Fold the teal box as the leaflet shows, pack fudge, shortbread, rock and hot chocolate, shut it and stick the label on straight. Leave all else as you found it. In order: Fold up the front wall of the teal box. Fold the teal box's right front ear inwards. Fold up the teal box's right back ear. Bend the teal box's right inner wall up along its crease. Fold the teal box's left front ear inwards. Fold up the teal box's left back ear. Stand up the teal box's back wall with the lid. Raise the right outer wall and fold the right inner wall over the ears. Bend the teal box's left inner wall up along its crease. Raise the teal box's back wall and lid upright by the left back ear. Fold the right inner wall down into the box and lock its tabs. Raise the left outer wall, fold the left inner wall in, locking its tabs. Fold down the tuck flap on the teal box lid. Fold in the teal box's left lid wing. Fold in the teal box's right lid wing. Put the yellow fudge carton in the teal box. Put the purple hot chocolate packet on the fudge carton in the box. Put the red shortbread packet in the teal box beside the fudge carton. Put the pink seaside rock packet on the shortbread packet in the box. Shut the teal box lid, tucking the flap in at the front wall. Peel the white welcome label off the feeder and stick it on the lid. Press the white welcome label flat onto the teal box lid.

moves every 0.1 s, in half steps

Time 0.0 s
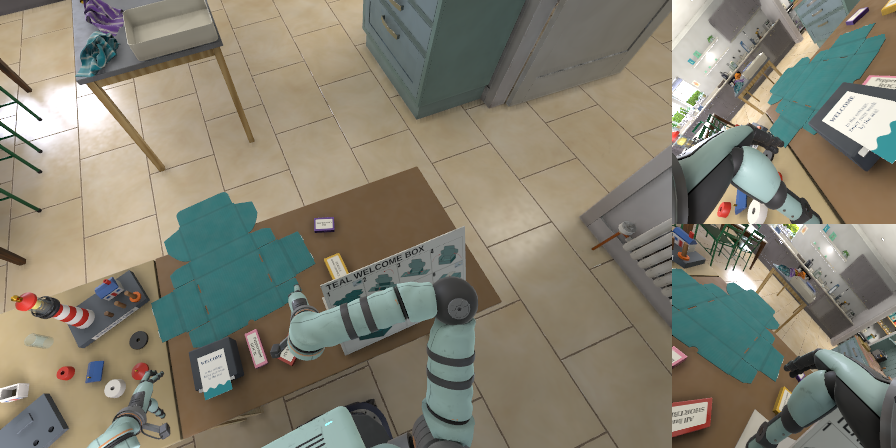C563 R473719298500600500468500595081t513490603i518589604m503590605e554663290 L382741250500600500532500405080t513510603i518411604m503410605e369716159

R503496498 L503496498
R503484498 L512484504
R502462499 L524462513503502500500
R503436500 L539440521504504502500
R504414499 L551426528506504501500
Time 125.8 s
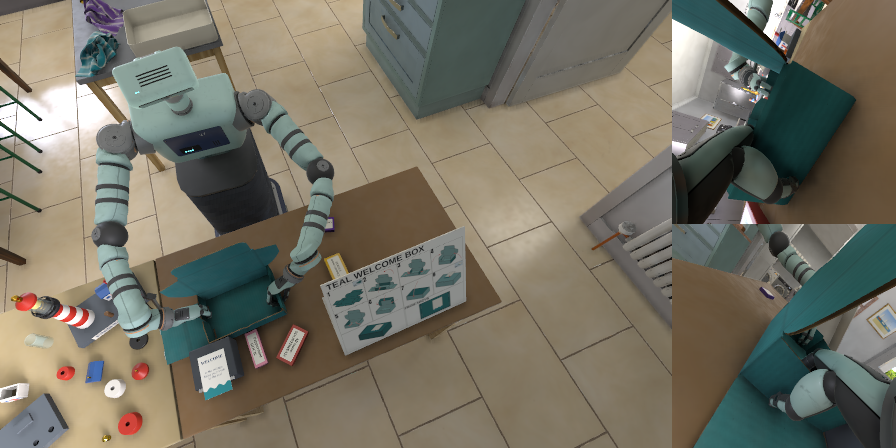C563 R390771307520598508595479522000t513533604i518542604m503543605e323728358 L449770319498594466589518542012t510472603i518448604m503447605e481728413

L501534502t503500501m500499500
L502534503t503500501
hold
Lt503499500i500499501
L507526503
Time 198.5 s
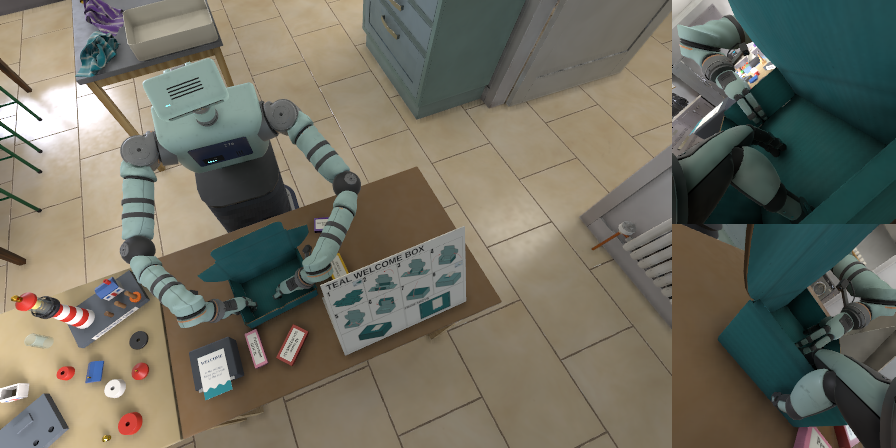C563 R420769309502599490589503546017t513537602i518566605m503567604e346732347 L456772329493599512589501546073t513505604i518418606m504420603e503729401

R505506504497500482500t502517492i499490499m500499500
R505508504497498475500t502514494i499493499m500501500
R505512504495500472500t502511496i500495500m500501500
R505514504493502473500t502509497i500496500m500502500
R505516504492502479500m500501500
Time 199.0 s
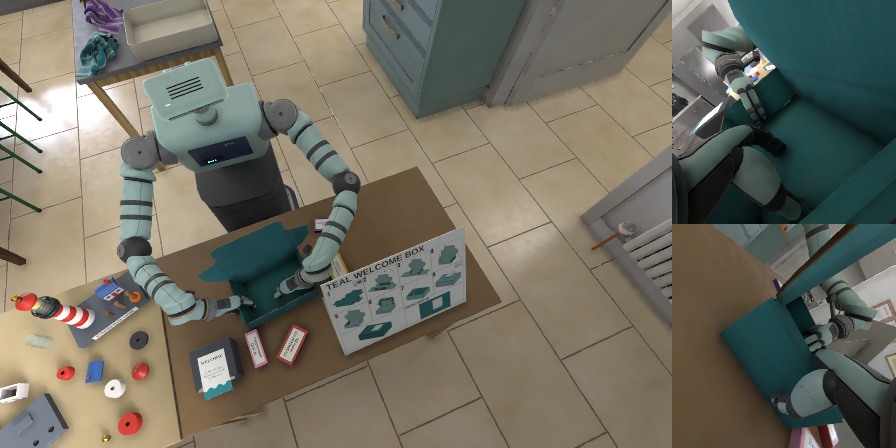C563 R420769310524596484588485545020t512536603i518568606m503569605e338740350 L456772329493599512589501546073t512505604i518418606m504420603e503729401

R507518503492500486500t502509497i500496499m500501500
R507520503493500493500t502508497i500497499
R508522504495500496500m500501500
Rt501507498
R507524503
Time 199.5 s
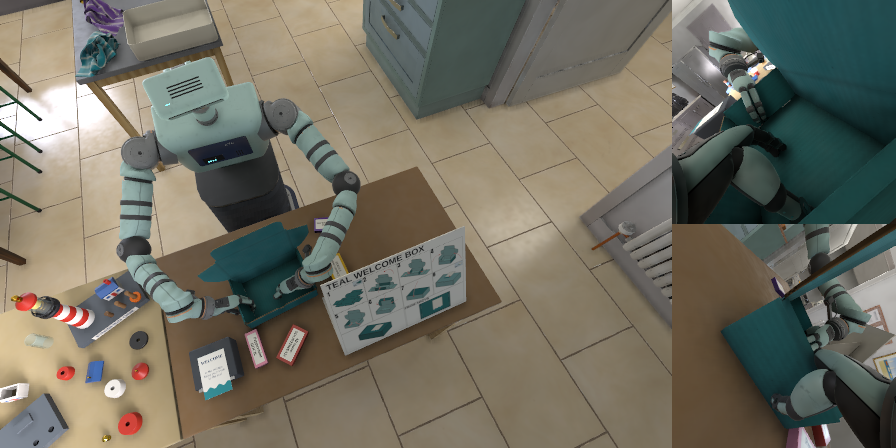C563 R420769310529594482588482545021t512535602i518568605m503570605e335743352 L456772329493599512589501546073t512505604i518418606m504419603e503729401

Ri500498500
Rt502506498
Rm500501500
R508524501496498501500t502510497i499495500m500499500
R510524503496498505500t504521490i499486498m500495499
R510524503496498512500t506531480i499477495m500490498
R511524502495498518500t506531480
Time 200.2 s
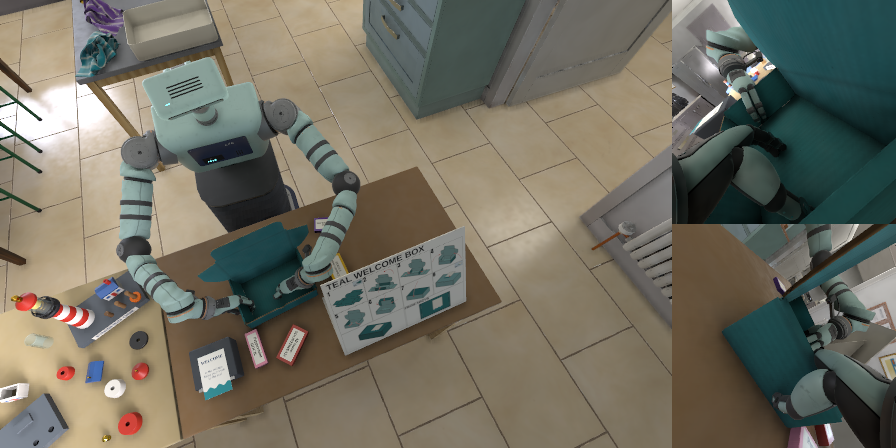C563 R419770310524596482588486545014t512538602i517563605m503565604e336741351 L456772329493599512589501546073t512505604i518418606m504420603e503729401

R512524504495498518500t506531480i500480494m500492498
R513524505496498515500t506530481m500495499
R515522504495498511500
R515522504495498506500
R513520505
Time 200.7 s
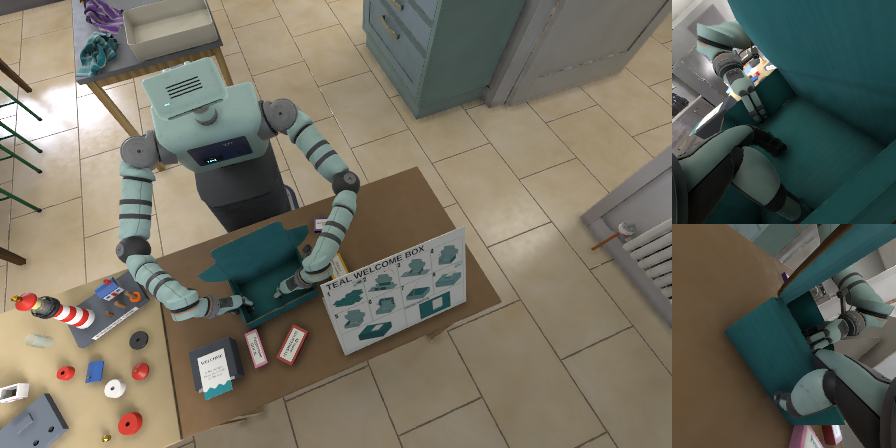C563 R419770309514597480589497545007t511540601i518558604m503560603e339738349 L456772329493599512589501546073t512505604i518418606m504420603e503729401

R513514505
R512510504502498499500
R512506504502498496500
R513504505502498496500i499485495
R513504505
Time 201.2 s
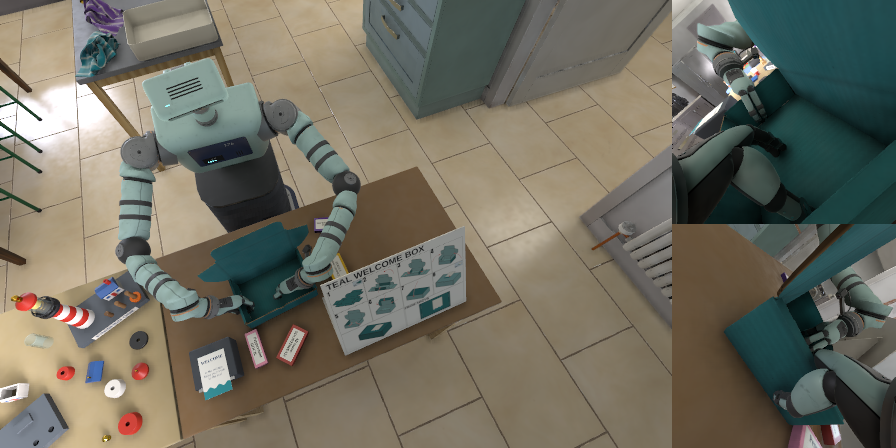C563 R419769309515597481589495546007t512540602i518558604m503560603e338738349 L456772329493599512589501546073t512505604i518418606m504420603e503729401

Rt506530480
hold
hold
R513510505500500493500t505525485i500489497m500500501
R512514506500500486500t504521489i500492498m500502501
R511518505500500483500t503518491i500495499m500503501
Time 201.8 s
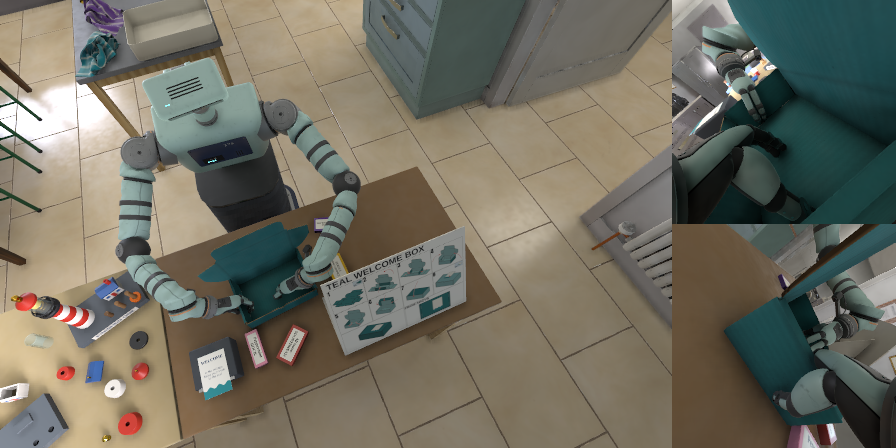C563 R419769309521596480589490545009t512539602i518559604m503561604e337740350 L456772329493599512589501546073t512505604i518418606m504420603e503729401

R511524505498500484500t503516492i500496499m500503500
R509528506499500488500t503515493i500497499m500503500
R510532503501498492500t503515493i500498499
R508532501t503514494i500499500m500502500
hold
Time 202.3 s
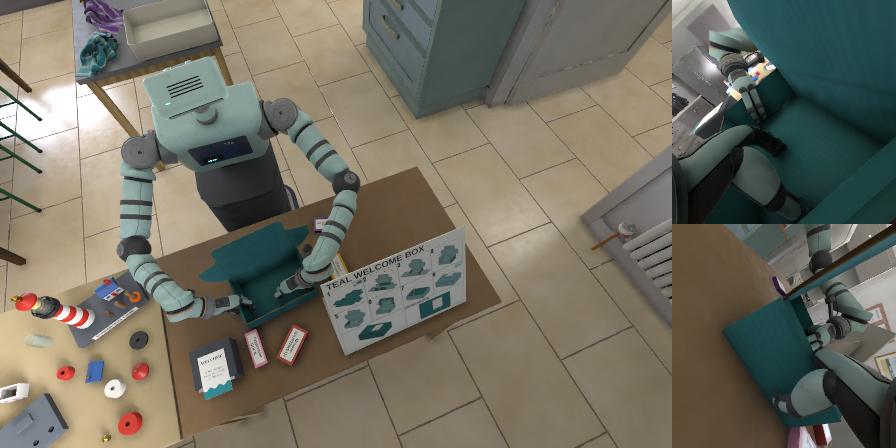C563 R420770310527594481588483544014t511537603i518560605m503565604e335743352 L456772329493599512589501546073t512505604i518418606m503419603e503729401

R508532501t503514495i500499500
hold
hold
R507518500t502507498i500499500
R507506500t500500499i500499500
R510500503t500499500i500501500m500501500
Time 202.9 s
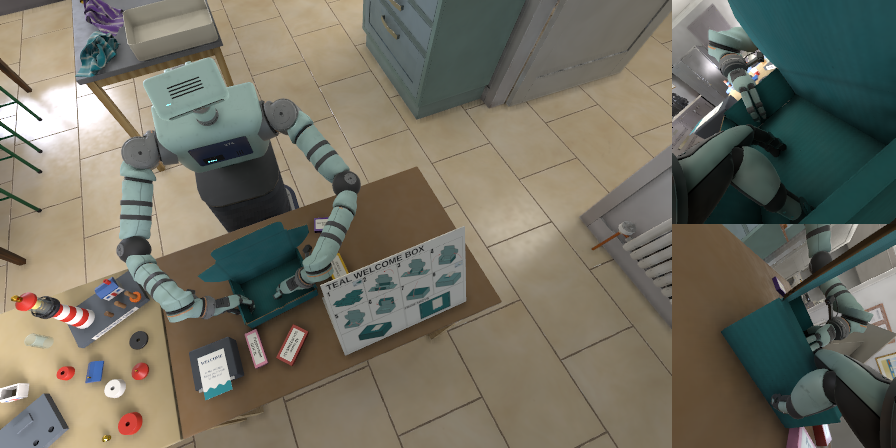C563 R420769310527594481588483545016t512535603i518562605m503566604e335743351 L456772329493599512589501546073t513505604i518418606m504420603e503729401

R511498505t500499500i500501500m500502500
R512500504m500501500
R513504505m500499500
R511512505m500497500
R510520503t499506498m500496500
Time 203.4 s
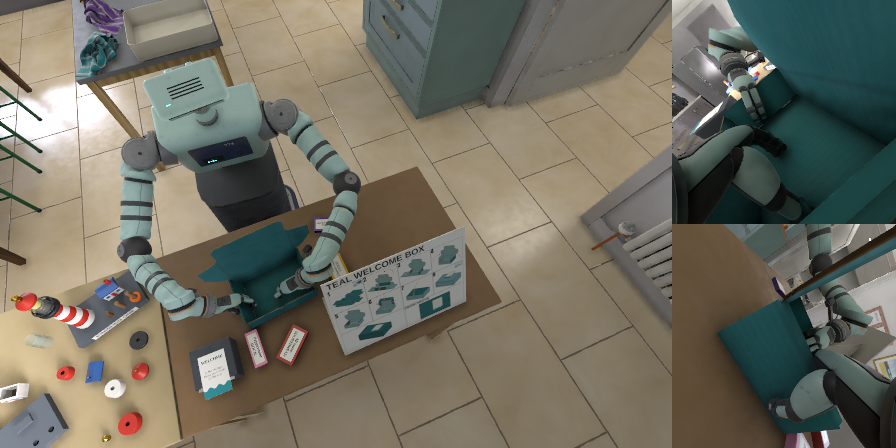C563 R421769311529594480588483545023t511529604i518564605m503565604e335743352 L456772329493599512589501546073t512505604i518418606m504420603e503729401

R511528502m500496500
R512534504t500508497m500495500
R511536502t501510497i500499499
R510538500t502512497m500497500 Li500499500
Rt504514497i500499500m500498500
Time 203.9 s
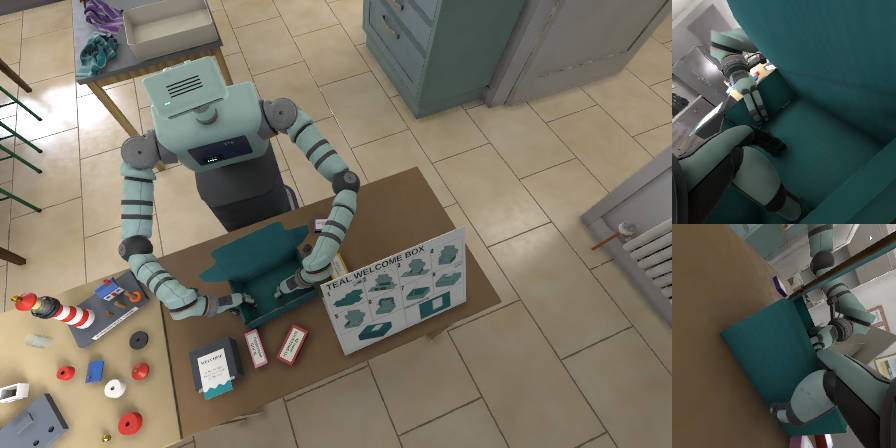C563 R422770311528594480588483545021t508527604i518562604m503560604e336744352 L456772329493599512589501547073t512505604i518418606m503420603e503729401

Rt504515497i500498501
Rt505516496i500496500
Rt506518496i500496500
Rt507519495
Rt507520495
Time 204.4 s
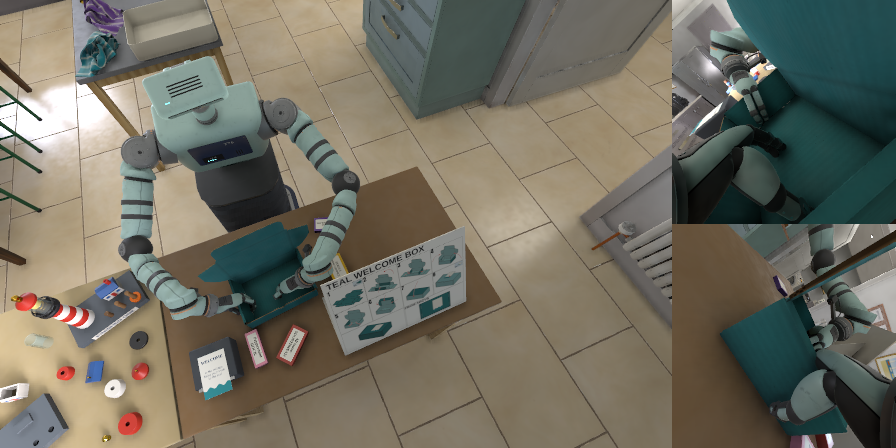C563 R421770311527594480588484544019t508528604i518559605m503559604e336744352 L456772329493599512588501547074t512505604i518417606m503420603e503729401

Rt507507499i500501500m500499501
R509532499t505501500m500497501
R508528497t504500500
R504524495t504509498i500496500m500499500
R499520496t505525491i499486497m500495498
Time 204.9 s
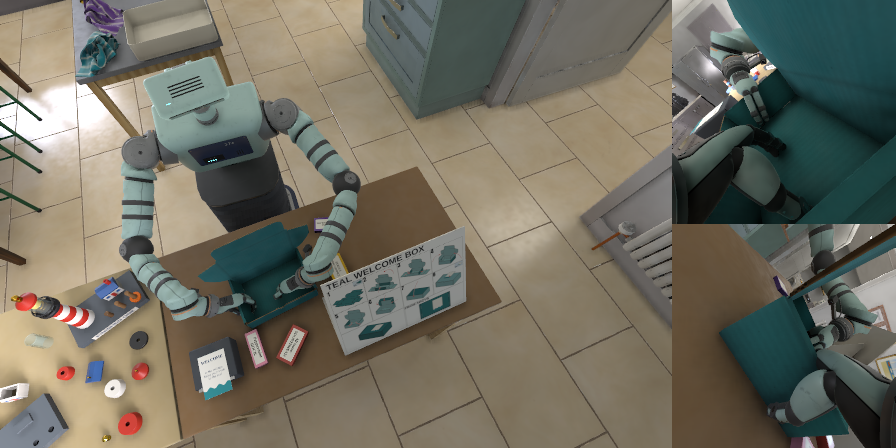C563 R422771311528594481588483545020t510525605i518557605m503557605e336744352 L456772329493599512589501547073t512504604i518417606m504419603e503729401

R499518496t507538481i499478492m501490496
R499516496t508540477i499478490m501489495
R499514496t508540477i500484492m500492497
R499512496i501489495
R499508496m500498500
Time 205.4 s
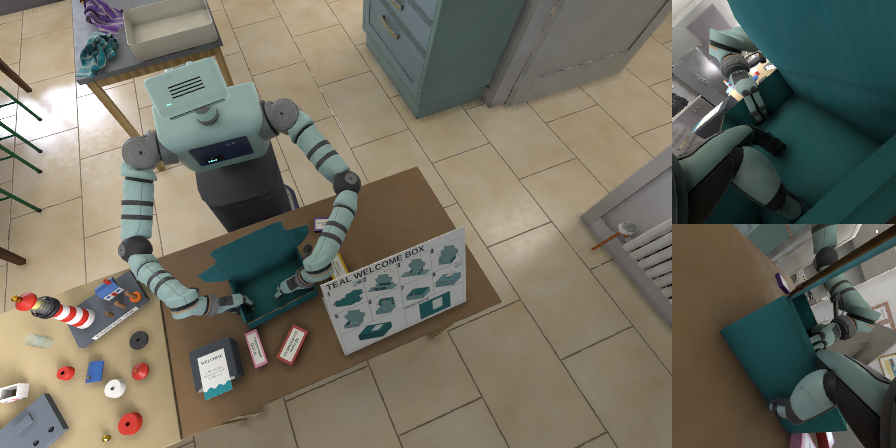C563 R421771311525594479589486544004t511529604i519545602m504547601e336743352 L456772329493599512589501546073t512504605i518417606m504419603e503729401

R498506497
Ri498488494m500498499
Ri498488493
Ri499487493
hold
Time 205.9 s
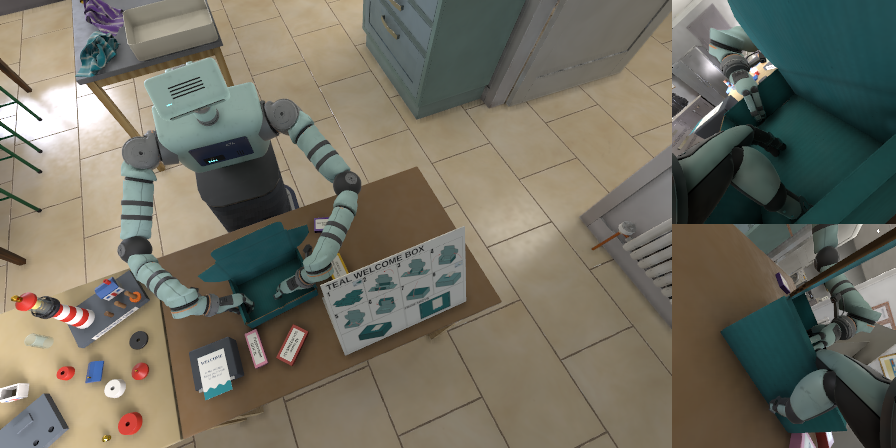C563 R421771311525594479589487544004t510529604i514545602m504547602e335743352 L457772329493599512589501546073t513504605i518417606m504419603e503729401

R499508496t507535480i502490495
R499514496t506529486i503495498m500501500
R500520497t505524490i502498499m500503501
R500526497t504521492i501499500m500504502
R500530497t504519493i500501501
R502534499t504517494i501502501m500503501
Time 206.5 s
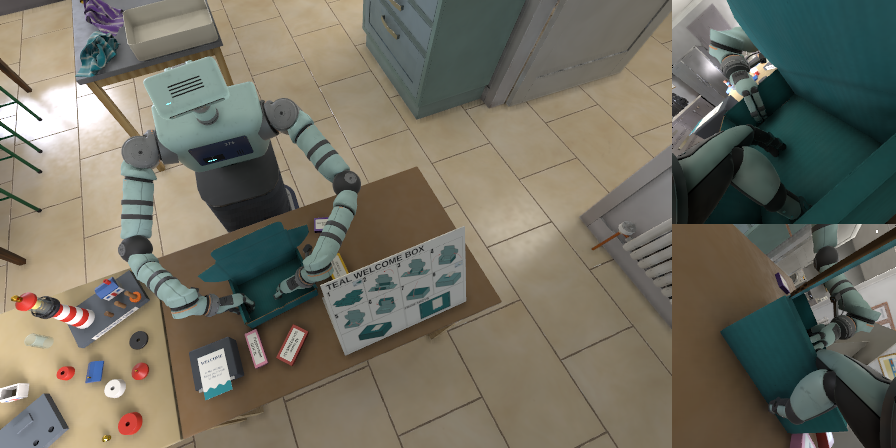C563 R421771311525594479589486544008t510528604i517547602m503551603e336743352 L456772329493599512589501546073t512504605i518417606m503419603e503729401

Rt504516495i501503501
R502534496t504515495
Ri500502500m500501500
Rt504515495i500502500
Rt504514496m500501500
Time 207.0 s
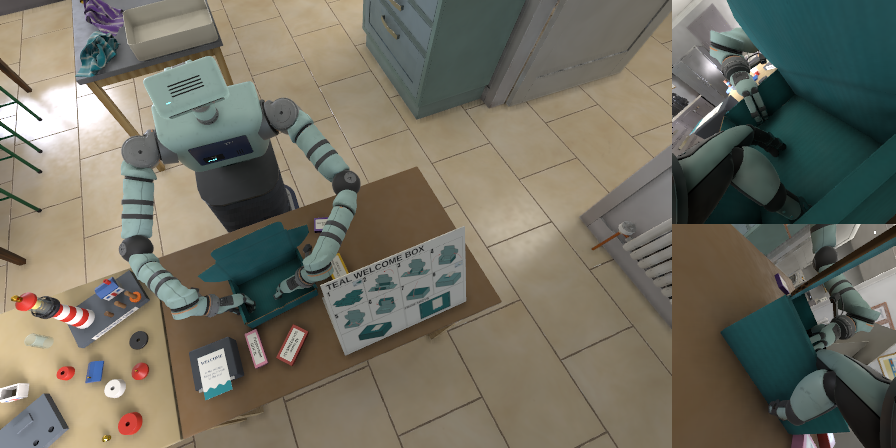C563 R422771311526594480589485544012t509527604i518550603m503553604e336744352 L456772329493599512589501546073t512504605i518417606m503419603e503729401

hold
hold
Rt504514496
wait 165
R503534498t504512497i500501501m500501501
Rt504505499i500504501m500502501
R503536498t503497500i500506502m500504502
R503536498t503494500i500506501m500503501
Rt504495500
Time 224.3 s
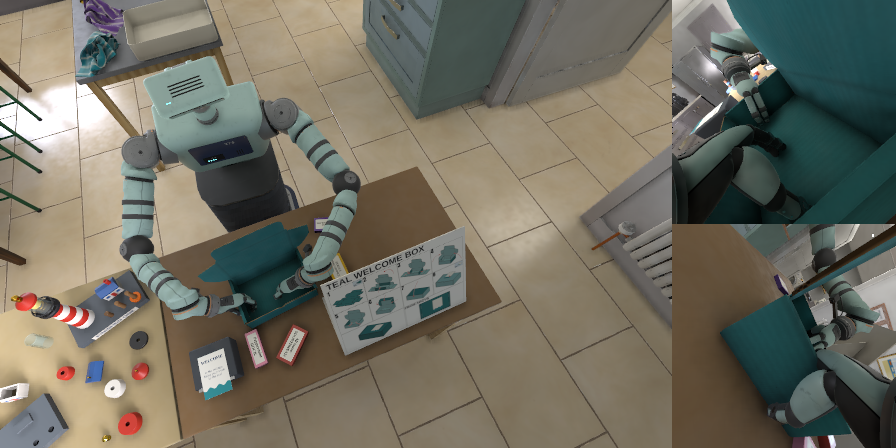C563 R422771311527594480588484544020t509524604i518556605m503557605e337744352 L456772329493599512589501546073t512504605i518417606m503419603e503729401

R502536496t505495500m500501500
hold
Rt506495501
Rt507495501
Rt506496501
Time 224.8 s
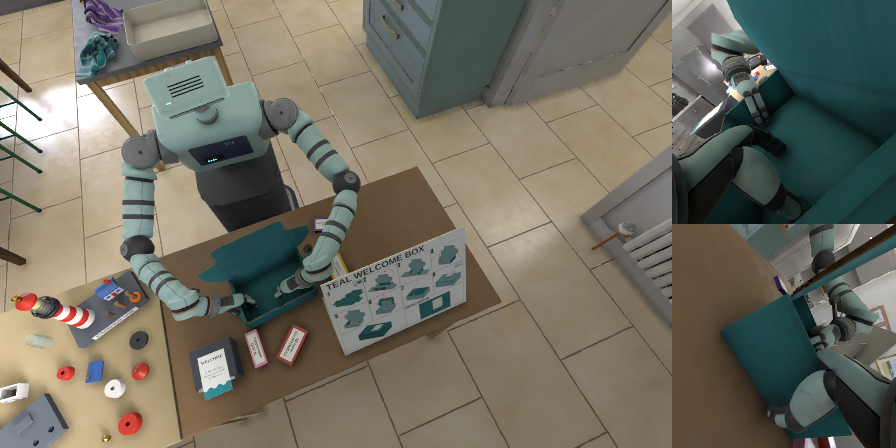C563 R422771311528594481588483545023t509522603i518558605m503558605e337744352 L456772329493599512589501546073t512504605i518417606m503419603e503729401

R499532496t505499501i500499500m500499500
R499520496t504498501i500500501
R497506495t504497501i500502500m500502500
R495490493t503496501i500503500m500504500
R493472493t502496501
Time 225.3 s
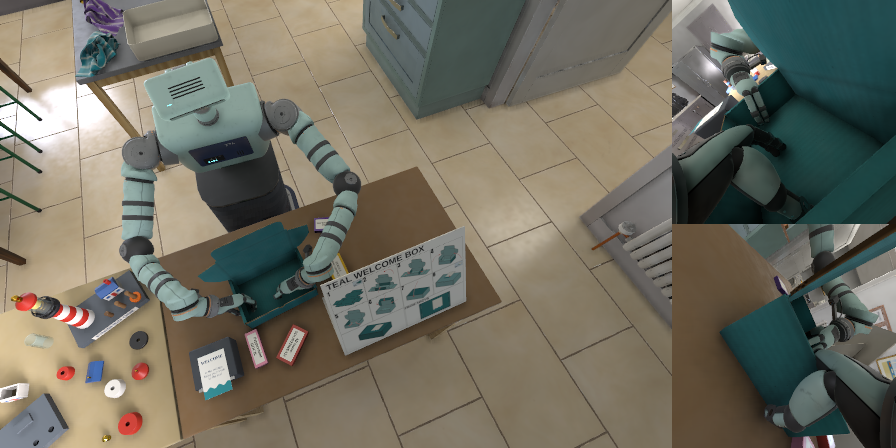C563 R422771311528594481588483545027t513520604i518559605m503559605e336744352 L456772329493599512589501546073t513504605i518417606m505419603e503729401

R492458496
R496458498t500499500
R499474498
hold
hold
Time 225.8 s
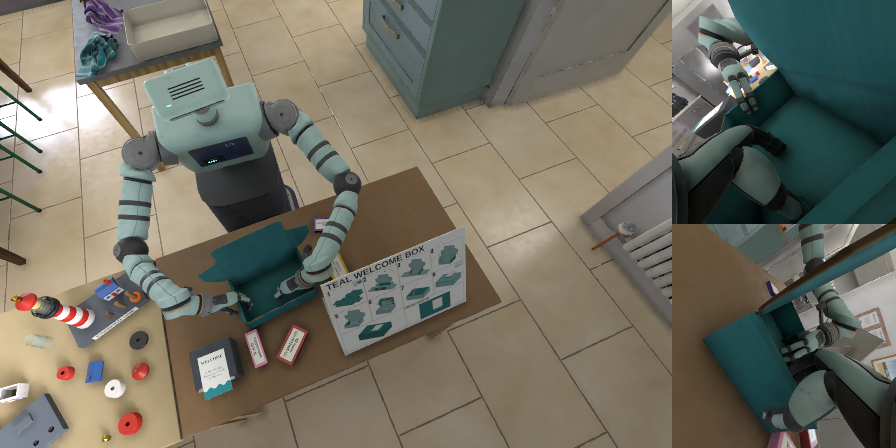C563 R421762310529594480587483545031t513518604i518561605m503561605e334740350 L456772329493599512589501546073t513505605i518417606m504419603e503729401

hold
hold
hold
R501504502
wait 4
R502498499
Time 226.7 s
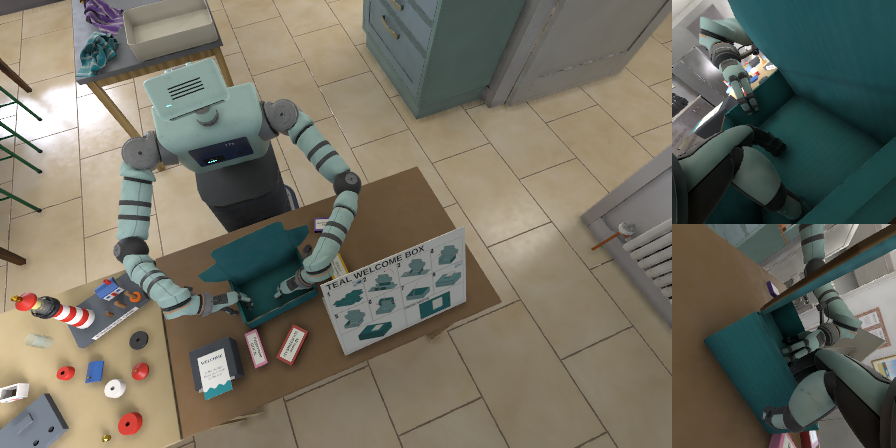C563 R421763310529594480587483545031t513518604i518561605m503561605e334740351 L456772329493599512589501546073t513505604i518417606m504419603e503729401

R502480499
R500458500
R497434500502502499500e494460485
R489420498509504499500
R464446498528512495500
